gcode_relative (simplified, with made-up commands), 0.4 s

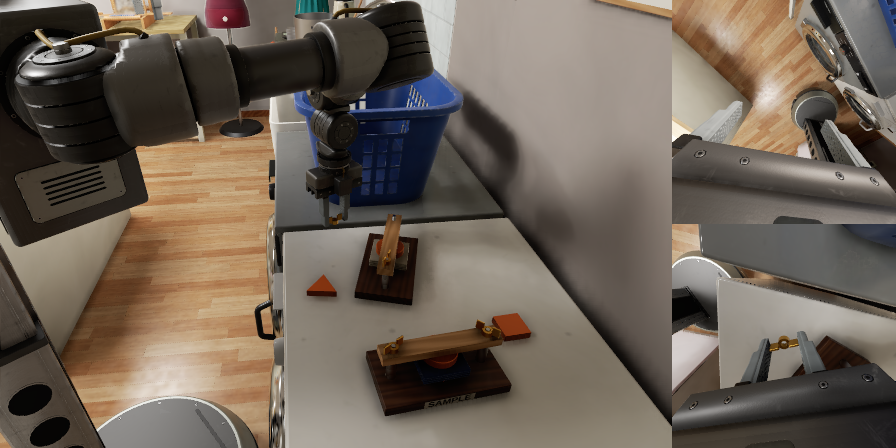R 503 -170 916, 0 0 -100, 98 -18 -1, 37. L 445 480 1266, 0 0 -100, 0 -100 0, 110. Base. Camera -47 -789 1450, 56 62 -55, 74 -67 -1

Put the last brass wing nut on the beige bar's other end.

T1 G91 G1 X32.7 Y-44.0 Z22.4 A0.0 B-0.1 C46.6 S30.9
